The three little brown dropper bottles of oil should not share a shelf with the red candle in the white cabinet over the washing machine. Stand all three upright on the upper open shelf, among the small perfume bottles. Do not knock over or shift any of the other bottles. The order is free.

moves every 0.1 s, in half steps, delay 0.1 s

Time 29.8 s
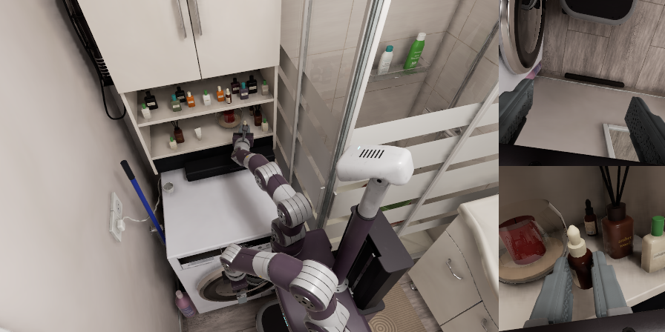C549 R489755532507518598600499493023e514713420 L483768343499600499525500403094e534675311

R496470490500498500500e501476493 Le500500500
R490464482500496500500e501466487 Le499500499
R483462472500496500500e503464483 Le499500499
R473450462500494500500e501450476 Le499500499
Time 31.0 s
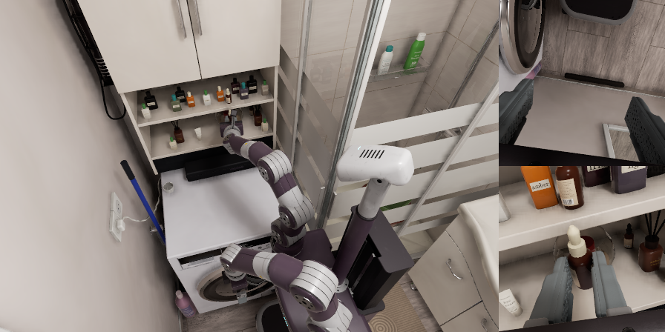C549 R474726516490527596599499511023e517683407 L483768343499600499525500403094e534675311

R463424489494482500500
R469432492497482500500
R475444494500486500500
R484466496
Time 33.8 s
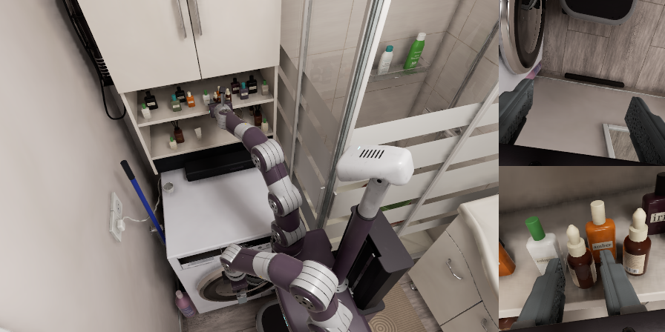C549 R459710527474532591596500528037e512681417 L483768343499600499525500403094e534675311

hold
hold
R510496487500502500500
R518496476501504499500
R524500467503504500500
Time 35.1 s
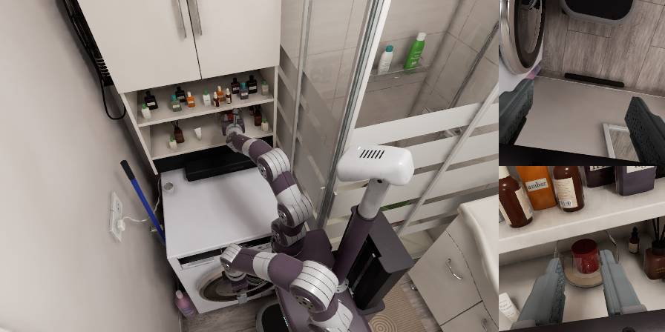C549 R475729521487525596599499514037e517685410 L483768343499600499525500403094e534675311

R545580534508520500500
R545580534508520500500
R541576532506518500500
R533562527506514500500
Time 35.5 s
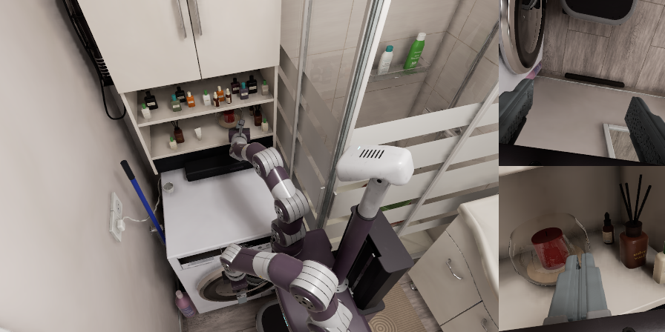C549 R484746528501520598600499500003e513694420 L483768343499600500525500403094e534675311

R525544520506512500500
R517524508
hold
hold
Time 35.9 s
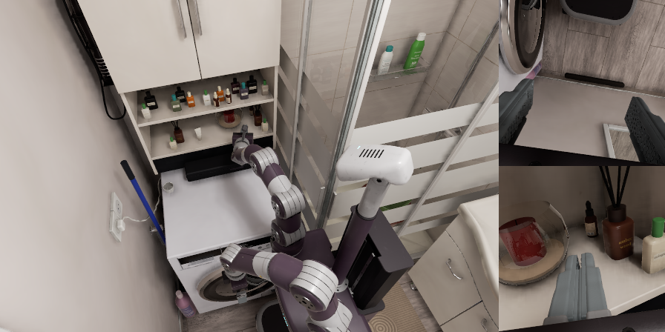C549 R488755532507518598600499493003e510701427 L483768343499600499525500403094e534675310

hold
hold
hold
R499498499
hold
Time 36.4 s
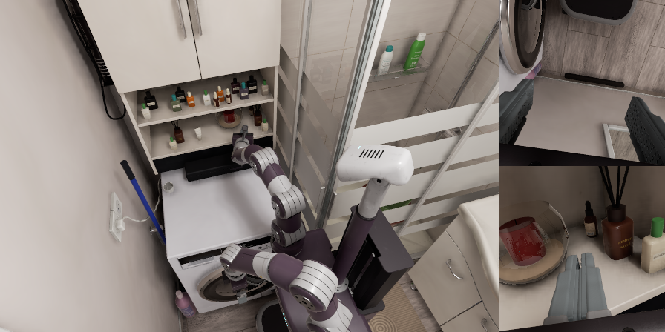C549 R488755532507518598600499493003e510701427 L483768343499600499525500403094e534675311

R499496499
hold
hold
R501498499
R503500511
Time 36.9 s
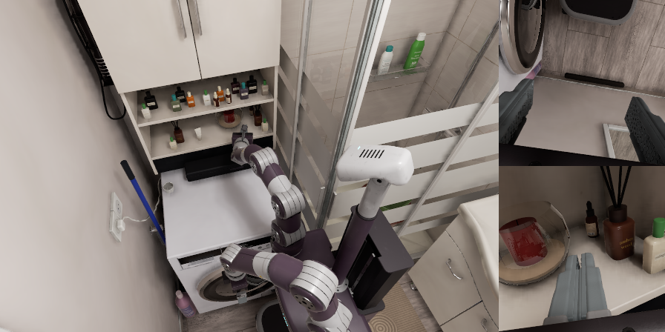C549 R488755532507518598600499493003e510701427 L483768343499600499525500403094e534675311

R504504533
R507508552499500499500
R510510566
R509508571
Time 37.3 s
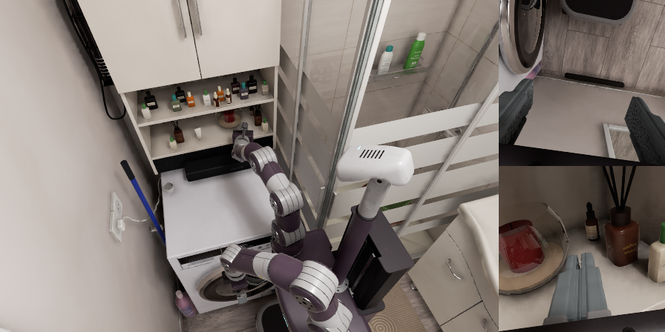C549 R489756539507518598600499493003e509704432 L483768343499600500525500403094e534675311

R509508565
R506506551
R504502535
R499500521
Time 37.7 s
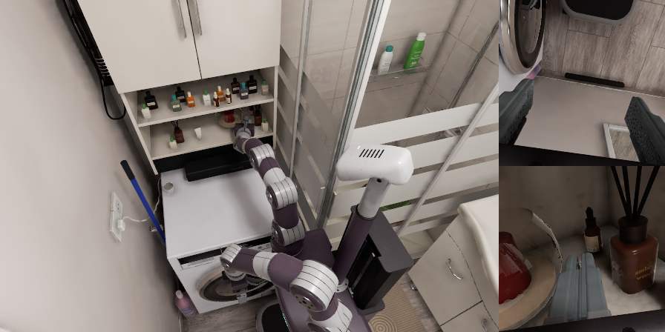C549 R490759553508519598600498493003e508710441 L483768343499600500525500403094e534675310

R492498514
R482500507
R475498503
R472498500
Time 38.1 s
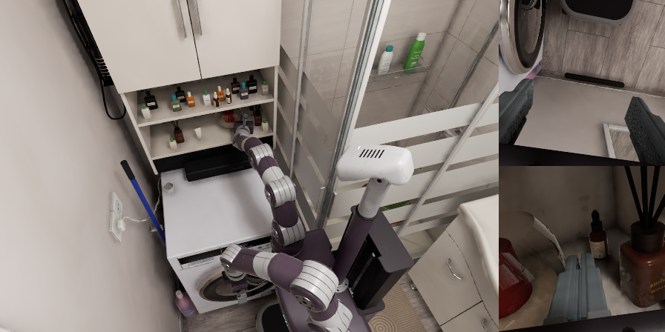C549 R488759557507519598600498493003e507713444 L484768343499600500525500403094e534675310

R470498499
R470496499
R467496499
R470498499
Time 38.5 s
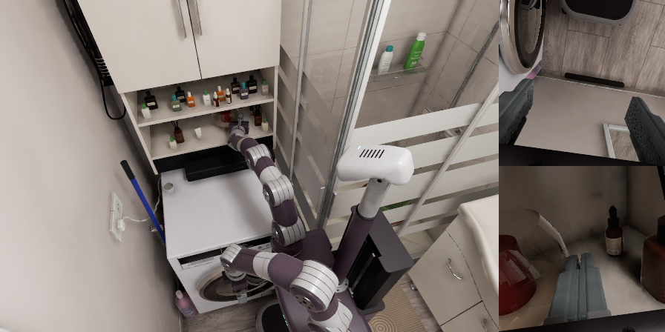C549 R482759557507519598600498493002e504715445 L484768343499600499525500403094e534675310

R470498499
R470498499
R472498497
R480498497
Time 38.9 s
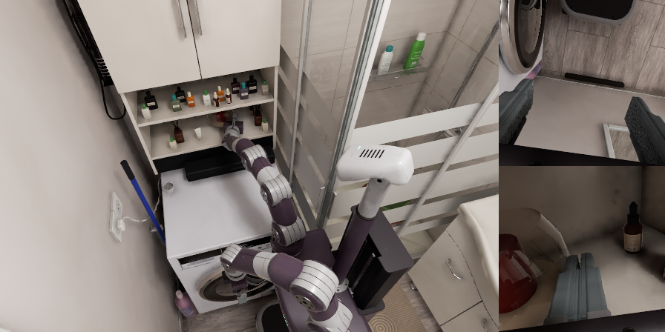C549 R476759558508518598600498493002e500716446 L484768343499600499525500403094e534675310

R489498497
R504494499503502500500
R517488500506504500500
R530482499508510500532
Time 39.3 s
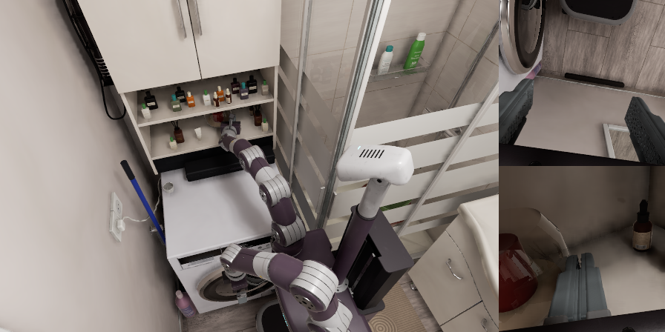C549 R473759558508518598600498492003e499717446 L483768343499600499525500403094e534675310

R540480497513516499500
R542480497513522499500
R540480497511524497500
R535482496511522497500
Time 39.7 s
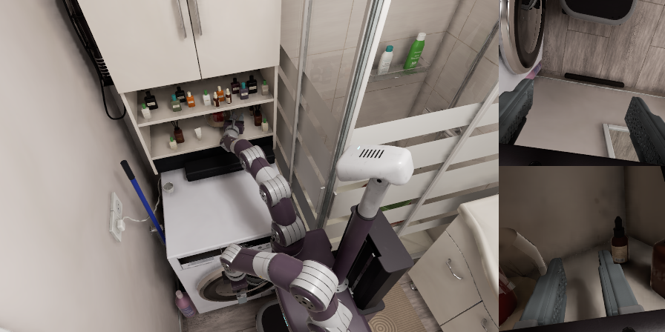C549 R480755558519510598598498481035e499718446 L483768343499600499525500403094e534675310

R527486496508518497500
R518492496504512499500
hold
hold
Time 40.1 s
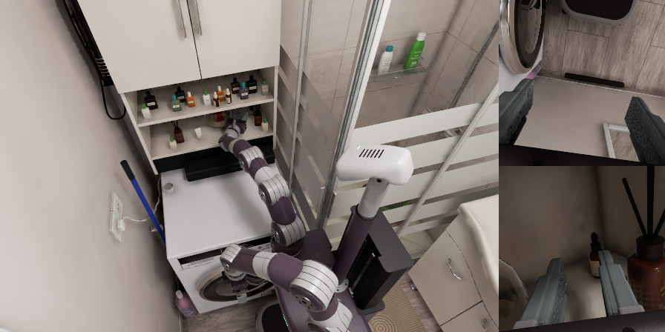C549 R486753557531504595595498469035e498719447 L483768343499600499525500403094e534675310

hold
R511496517501506501497
R520494534503512503500
R524496541503512500500
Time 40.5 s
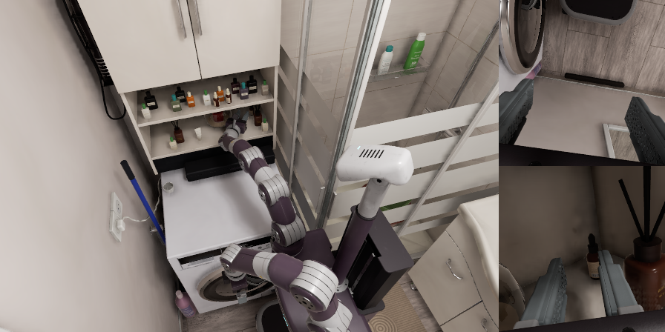C549 R487753559533504594594498467032e498721449 L483768343499600500525500403094e534675310

R523496540501510499500
R521494532503508500500
R520494528503508500500
R517496525501506499500
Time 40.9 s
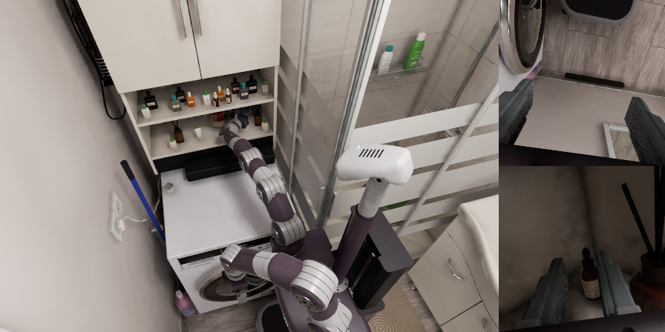C549 R492752568541502591591499459032e497730455 L483768343499600500525500403094e534675310

R516498524500504500500
R517498523501504501500
R517498520503504500500
R513500518501504499500
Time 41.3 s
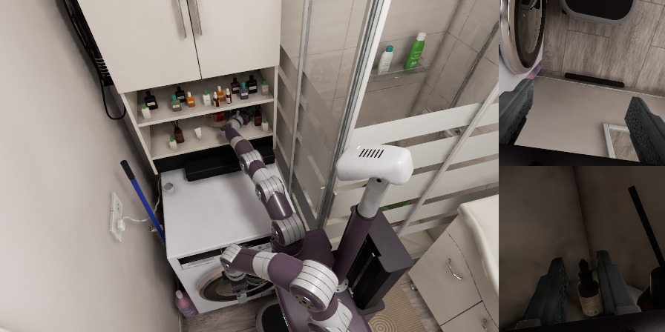C549 R495752573545502589589499455032e497738460 L483768343499600500525500403094e534675310

R513500516
hold
hold
R501496496
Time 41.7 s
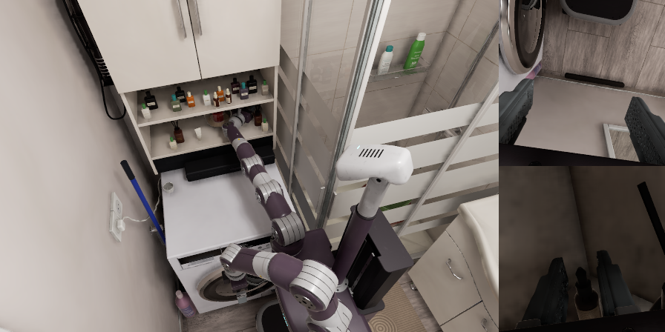C549 R497753577547502588588499453032e498747462 L483768343499600499525500403094e534675310

hold
hold
R503498497500500500468
hold
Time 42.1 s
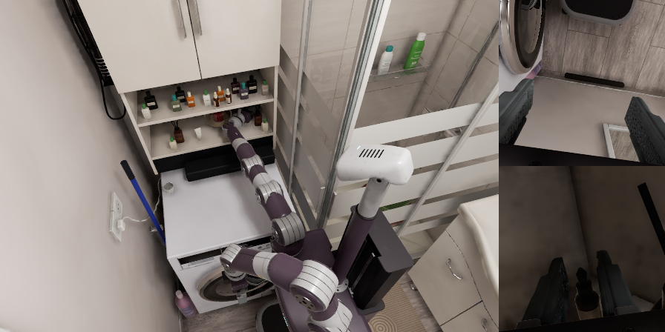C549 R497753577547501588588499453032e498748462 L483768343499600499525500403094e534675310

hold
hold
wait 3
R499490490
R494484483500498500500
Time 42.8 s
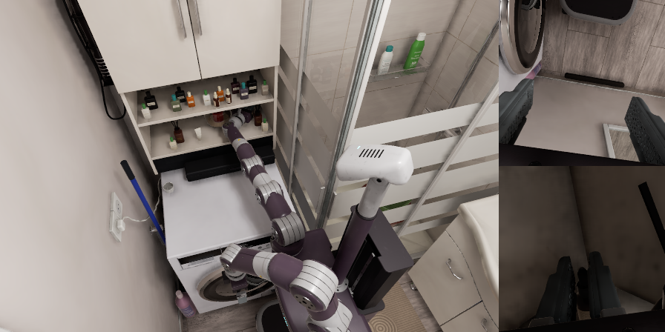C549 R497753577547502588588499453017e498748463 L483768343499600499525500403094e534675310

R491484477
R490490473499496501500
R489494472499496501500
R487496470499496501500e500468477 Le500500503
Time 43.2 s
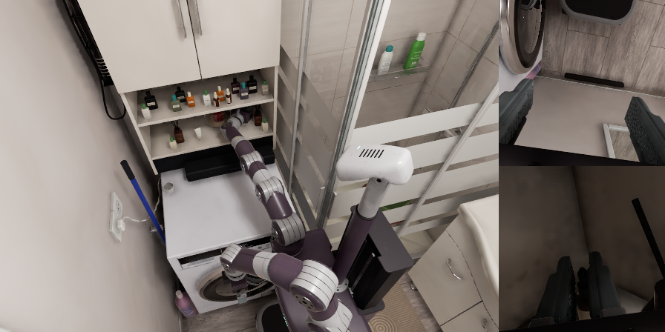C549 R496751574545501589589499455017e498738460 L483768343499600499525500403094e534675310

R484496467499494501500
R484496465500492500500
R484496462500490500500
R484496459499488501500
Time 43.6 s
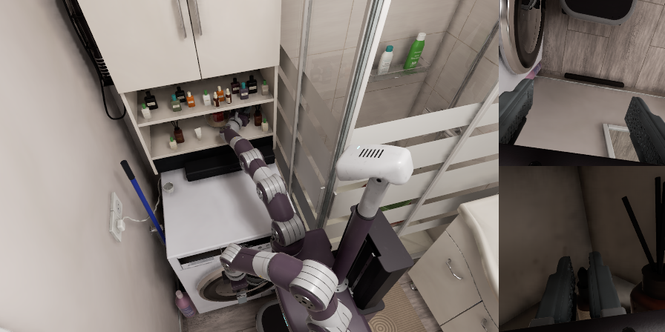C549 R492750567540502592592499460017e498729454 L483768343500600499525499403094e534675310

R484492459499486501500
R484490456500484500500
R484490456500484500500
R484488456500482500500
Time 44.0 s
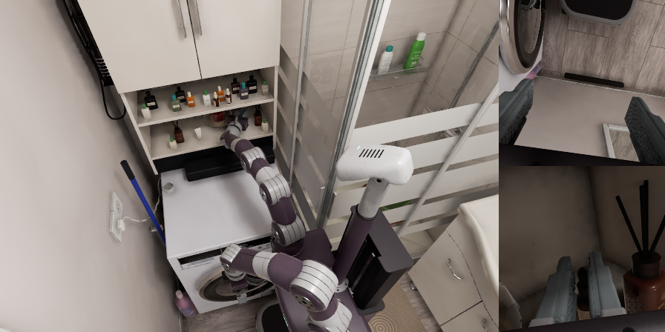C549 R488749558530502595595499470017e500720446 L483768343500600499525499403094e534675310

R477482446500480500500
R470474434500476500500
R462464422499474501500
R456456414499476501500
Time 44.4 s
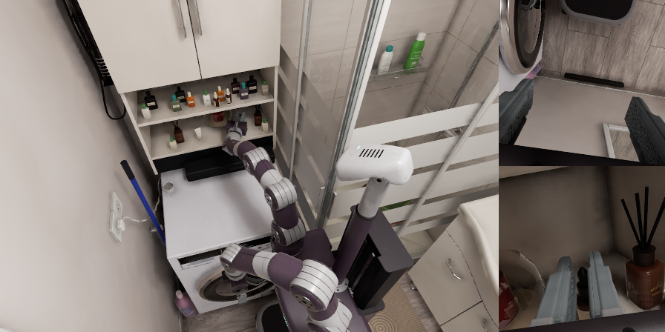C549 R483746547515502599599499485017e504710436 L483768343500600499525499403094e534675311

R450448414500478500500
R448444419500482500500
R446442427500484500500
R448440434500486500500
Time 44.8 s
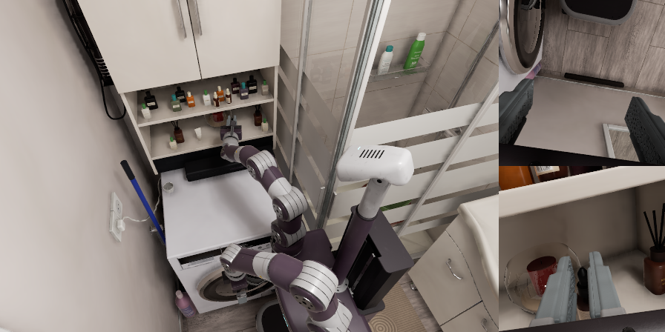C549 R472736528498503600600500502017e508699421 L483768343499600499525499403094e534675311

R453442445500488500500
R455444458500490500500
R452436466
R448426470501496501500
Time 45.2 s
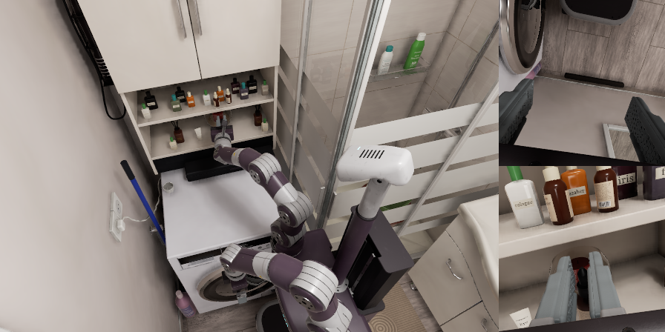C549 R462725516490503599599500511017e510693412 L483768343499600499525500403094e534675311

R445420476
R445418482
R445420487501498499500
R448424490500496500500
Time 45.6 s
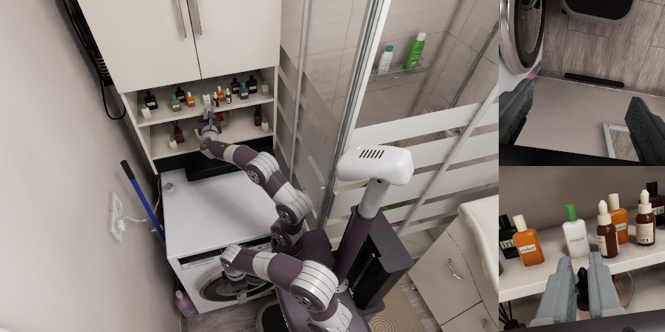C549 R450709512488503599599500512017e507688410 L483768343499600499525500403094e534675311

R455436492501496501500
R465450493501496501500
R480472494
hold
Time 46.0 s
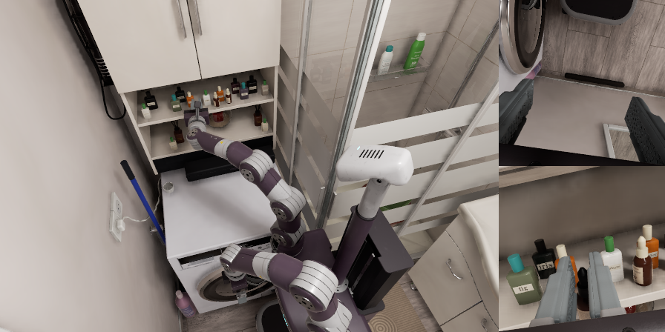C549 R439696510486503599599500514017e502687411 L483768343499600499525500403094e534675311

hold
hold
hold
hold
